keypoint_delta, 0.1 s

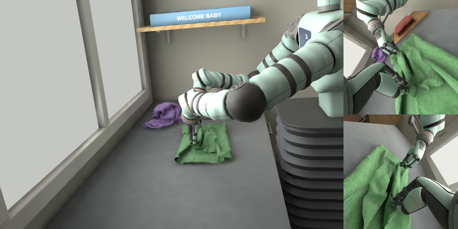R 68 464 1189, -1 100 0, -48 0 -88, 0, tips 13 28 104, 18 37 104, 3 36 105. L 42 462 1033, -1 100 0, 9 0 -100, 0, tips 12 -29 105, 19 -40 105, 4 -41 105. Base. Camera 1290, -3 32 95, 100 9 0

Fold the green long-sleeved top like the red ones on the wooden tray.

R507501499500499500500499500t502519493i497488494m502495497 L505501498500499500500499500t503476490i497513494m500507497 B500500500
